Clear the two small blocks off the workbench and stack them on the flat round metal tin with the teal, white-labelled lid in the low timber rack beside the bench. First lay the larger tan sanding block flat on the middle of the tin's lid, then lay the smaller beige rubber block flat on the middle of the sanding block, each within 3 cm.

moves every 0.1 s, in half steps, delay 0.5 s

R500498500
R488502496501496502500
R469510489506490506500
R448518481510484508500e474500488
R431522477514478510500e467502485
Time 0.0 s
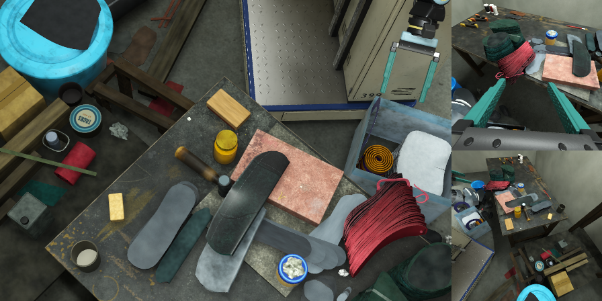C567 R632835432482562424405509529080e608737540

R416526480515474512500
R411528483515472512500
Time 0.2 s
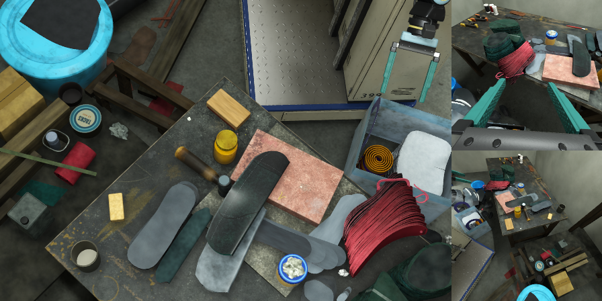C567 R632835432483562424405508529080e608737540

R407530488515472512500
R401532494515472512500
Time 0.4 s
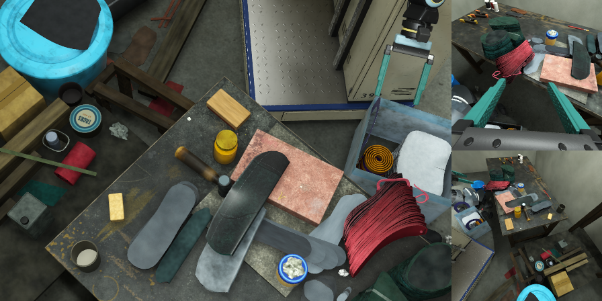C567 R627837430484564425403505524080e607737540

R402530503514472510500e491506482
R404528509514472510500e497506481
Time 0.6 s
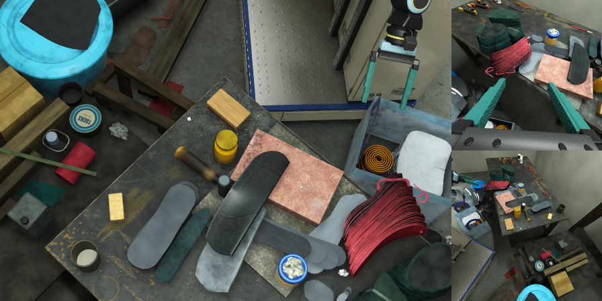C567 R619840427488568427401500516080e603737538

R407528518514472510500e486508478
R405530525513474509500e473508477
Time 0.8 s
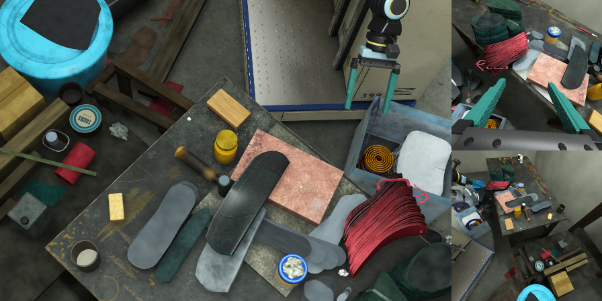C567 R609843426493571430400495505080e601737537

R408530530511474507500
R408532535513474506500
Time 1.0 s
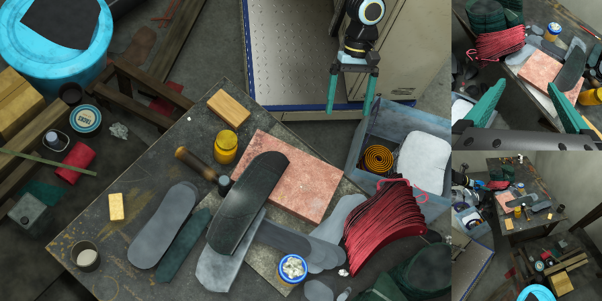C567 R598847425497575434401491494080e598738534

R408532542512474504500
R415530545512474504500
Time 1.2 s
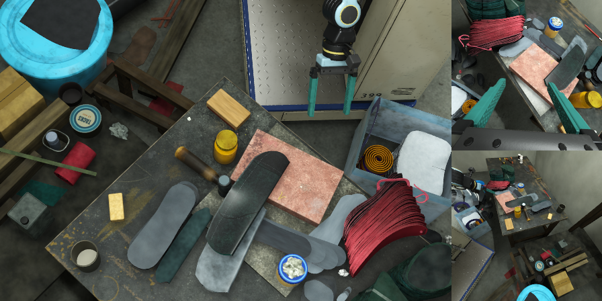C567 R588850426501578437402487482080e598738532

R414530547511474502500
R418534550512476500500
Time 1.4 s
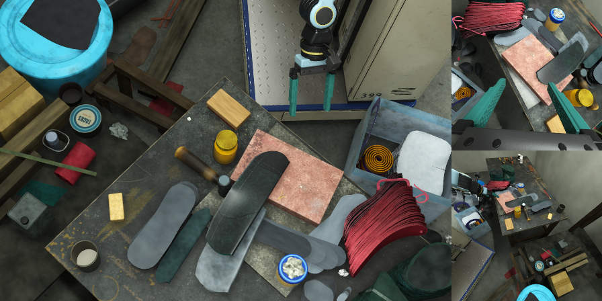C567 R578853429505581441405486472080e595739530

R416536551513476499500
R421536548512474497500
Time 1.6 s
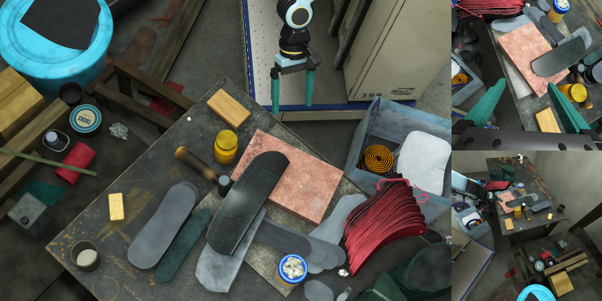C567 R568857433509584446409485461080e591741527

R424540544511476495500
R431540537510478496500
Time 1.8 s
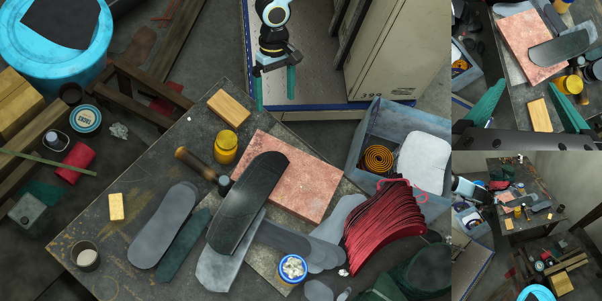C567 R558860438513586451413486452080e586742524

R448542526508480495500
R465544513506484494500
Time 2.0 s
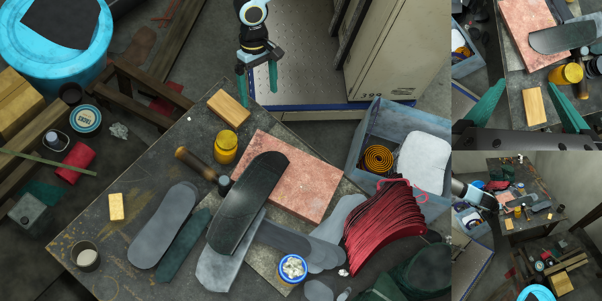C567 R549864444518588456418489444080e581744521

R482534505505490497500
hold
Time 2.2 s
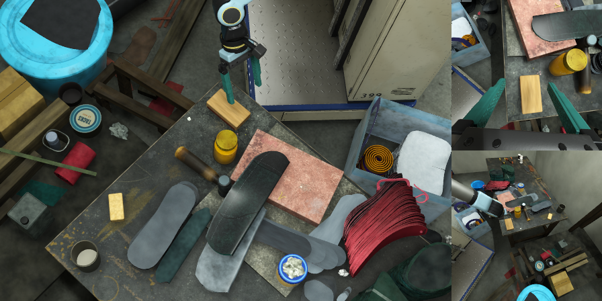C567 R540868449524590462424493435080e575748518

R500500500500500500500
hold
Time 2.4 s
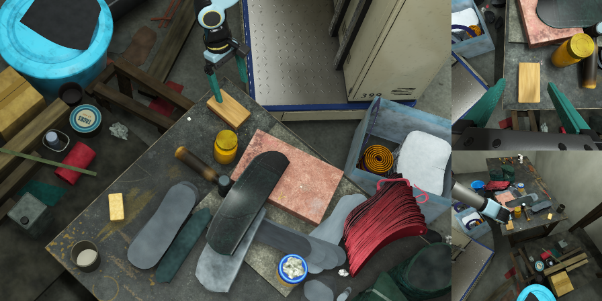C567 R533873452528590467430496429080e568752514

hold
hold
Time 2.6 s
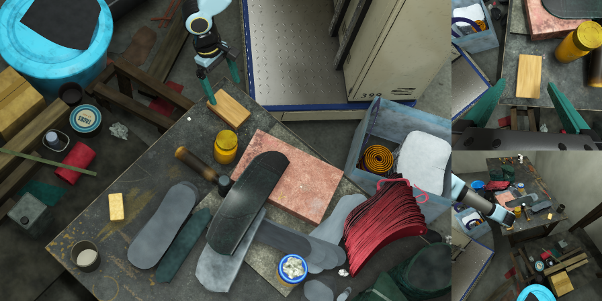C567 R530878453532590471434500425080e563756510

hold
R502496499
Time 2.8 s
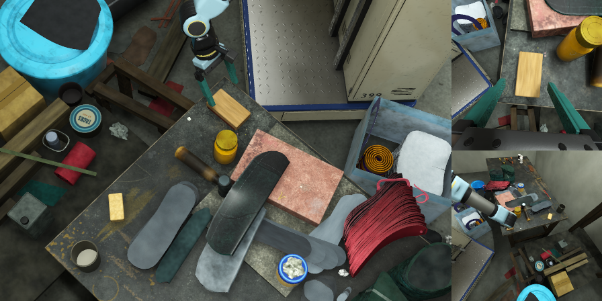C567 R530879453532590472434500425080e562758508

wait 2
R502502499
R505520490
R510540479
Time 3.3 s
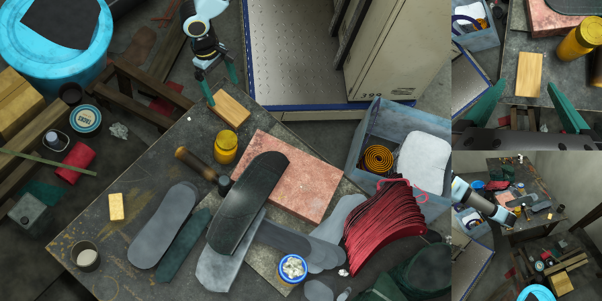C567 R530879453532590472434500425080e562758509

R514550477
R515550483500502500500
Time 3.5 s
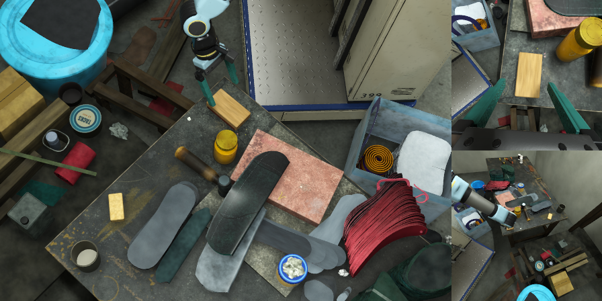C567 R530878453532590472434500425080e562758509

R513540487
R511528491
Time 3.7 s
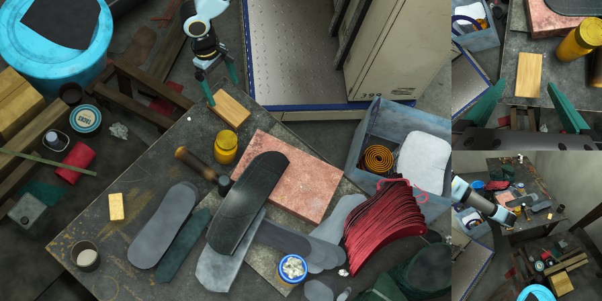C567 R530879453532590472434500425080e562758508

R506516494
hold
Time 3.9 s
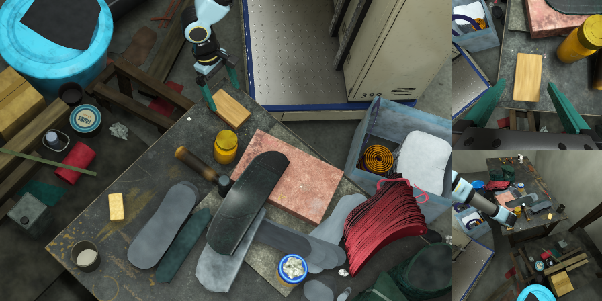C567 R531883451532590472434500425080e561760506

hold
R503510498497500502460
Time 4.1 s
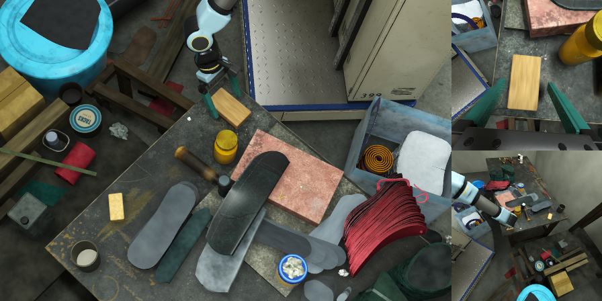C567 R533889449532590472434500425080e559763503

R503510498497500502460
R502510496497502502460
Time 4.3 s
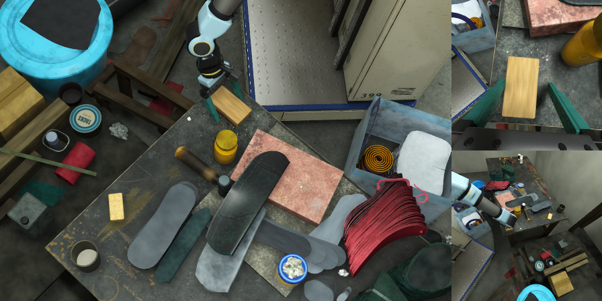C567 R533891448533590472433501425080e559765502

R498510494497502502460
R498510494498500504460
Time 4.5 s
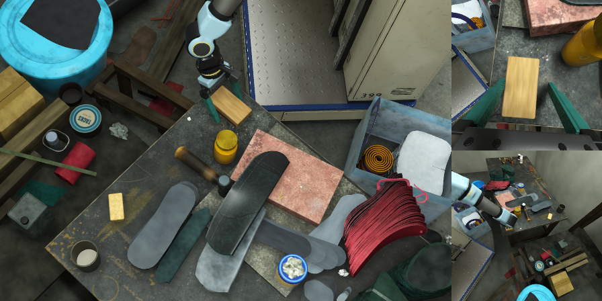C567 R534891448533590473434502425080e559765501

R498510494496500505490
R495498496497502502490
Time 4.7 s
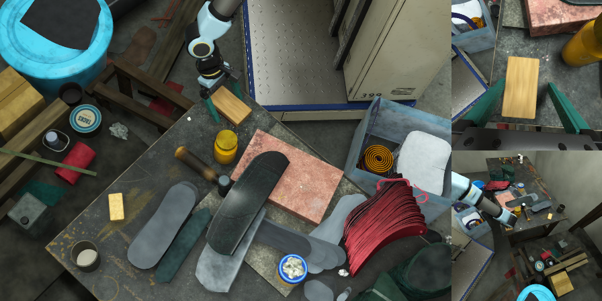C567 R534891448533590473434502425079e559765501

R488476500497502502490
R479444504497504502500
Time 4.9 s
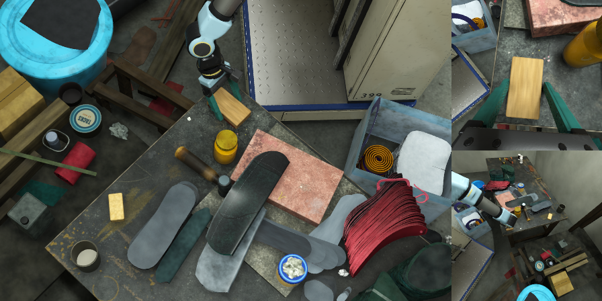C567 R534891448534590473434502425061e559765501

R469420510499508503500e524464527
R457416515500516500500
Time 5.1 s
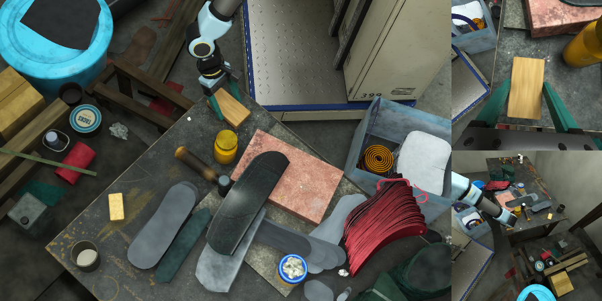C567 R534891448534590473434502425060e559765501

R446422520500526500500
R431444525500534500500
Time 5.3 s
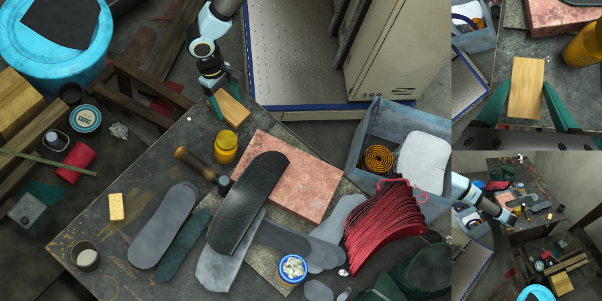C567 R534891448533590473434502425060e559765501

R423474528500536500500
R419502530500536500500
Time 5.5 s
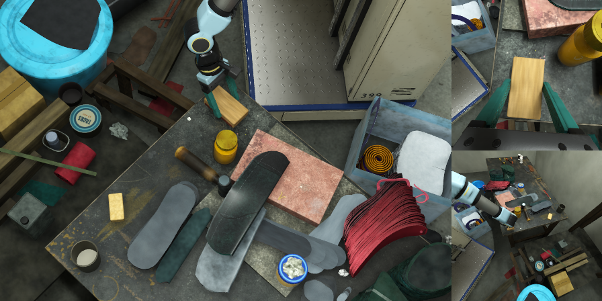C567 R532886448532590471433500426060e560762504

R419526530500536500500
R424542527500538500500
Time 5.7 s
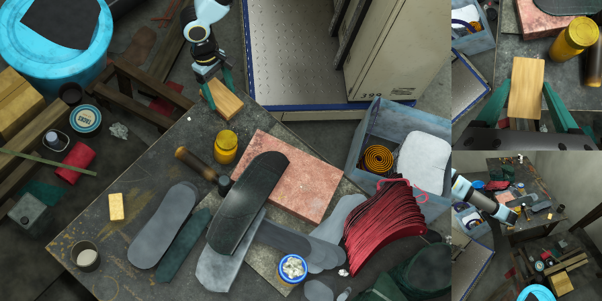C567 R527877449530590469429500430060e563758507

R431552525500538500500
R432558524498536501500
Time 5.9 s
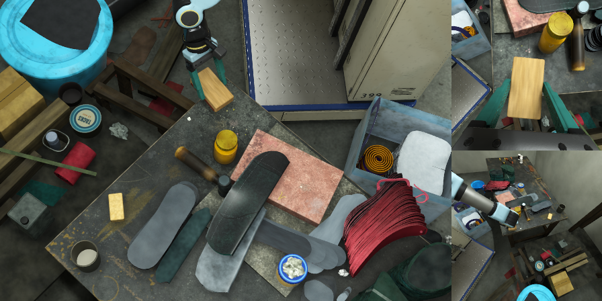C567 R520871452526590466420500440060e563756511

R437562521498536501500
R440566521500536500500
